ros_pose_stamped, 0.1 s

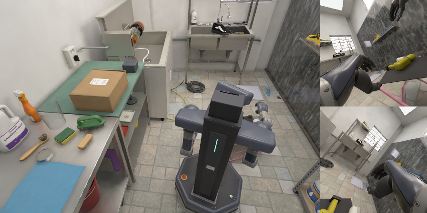R 552 -220 619, 70 14 -70, 68 14 72, 32, tips 15 23 124, 21 70 126, 4 70 125, -12 71 121, -27 73 109. L 509 60 381, 56 -59 -58, -57 23 -79, 48, tips 15 -15 124, 21 -79 125, 4 -78 125, -12 -78 122, -28 -81 109. Base. Camera -794 -20 1616, 68 36 -64, 43 -90 -5
right_pose: {position: {x: 0.5518, y: -0.2196, z: 0.6185}, orientation: {x: 0.584, y: 0.713, z: 0.301, w: 0.247}}
right_gripper: {position: 0.0322}
right_thumb: {thumb_x: 0.0147, thumb_y: 0.0230, thumb_z: 0.1239}
right_index: {index_x: 0.0213, index_y: 0.0701, index_z: 0.1256}
right_middle: {middle_x: 0.0043, middle_y: 0.0703, middle_z: 0.1254}
right_ring: {ring_x: -0.0122, ring_y: 0.0706, ring_z: 0.1215}
right_little: {little_x: -0.0274, little_y: 0.0726, little_z: 0.1093}
left_pose: {position: {x: 0.5091, y: 0.0601, z: 0.3809}, orientation: {x: -0.433, y: 0.776, z: -0.445, w: 0.112}}
left_gripper: {position: 0.0483}
left_thumb: {thumb_x: 0.0152, thumb_y: -0.0151, thumb_z: 0.1240}
left_index: {index_x: 0.0215, index_y: -0.0786, index_z: 0.1249}
left_middle: {middle_x: 0.0041, middle_y: -0.0782, middle_z: 0.1254}
left_ring: {ring_x: -0.0123, ring_y: -0.0784, ring_z: 0.1220}
left_little: {little_x: -0.0276, little_y: -0.0807, little_z: 0.1093}
base: {forward: 0.0000, left: 0.0000, turn_left: 0.000}

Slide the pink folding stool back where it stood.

right_pose: {position: {x: 0.5519, y: -0.2195, z: 0.6184}, orientation: {x: 0.584, y: 0.713, z: 0.301, w: 0.248}}
right_gripper: {position: 0.0324}
right_thumb: {thumb_x: 0.0146, thumb_y: 0.0231, thumb_z: 0.1239}
right_index: {index_x: 0.0212, index_y: 0.0695, index_z: 0.1255}
right_middle: {middle_x: 0.0044, middle_y: 0.0697, middle_z: 0.1253}
right_ring: {ring_x: -0.0122, ring_y: 0.0702, ring_z: 0.1213}
right_little: {little_x: -0.0272, little_y: 0.0718, little_z: 0.1093}
left_pose: {position: {x: 0.5059, y: 0.0449, z: 0.3523}, orientation: {x: -0.368, y: 0.798, z: -0.453, w: 0.150}}
left_gripper: {position: 0.0480}
left_thumb: {thumb_x: 0.0153, thumb_y: -0.0149, thumb_z: 0.1240}
left_ring: {ring_x: -0.0123, ring_y: -0.0785, ring_z: 0.1220}
left_little: {little_x: -0.0277, little_y: -0.0808, little_z: 0.1093}
